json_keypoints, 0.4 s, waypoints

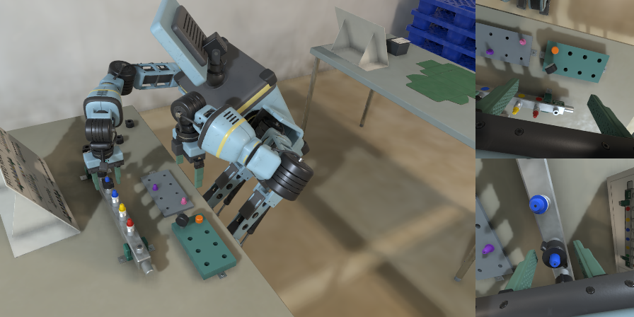R 559 53 98, -1 0 -100, 100 -2 -1, 58. L 382 290 257, 0 1 -100, 0 100 1, 110. Base. Camera 783 1100 994, -46 -65 -60, -85 52 8
{"right": {"points": [559.6, 52.8, 217.8, 520.1, 53.5, 98.0, 597.9, 51.9, 97.6]}, "left": {"points": [381.9, 289.5, 377.1, 381.8, 355.2, 257.4, 381.7, 225.2, 256.7]}, "base": [0.0, 0.0, 0.000]}

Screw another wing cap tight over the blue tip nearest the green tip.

{"right": {"points": [560.1, 52.3, 217.7, 536.9, 44.3, 97.9, 580.6, 61.0, 97.4]}, "left": {"points": [381.9, 289.8, 376.7, 381.7, 355.5, 257.1, 381.7, 225.5, 256.3]}, "base": [-0.1, 0.2, 0.000]}
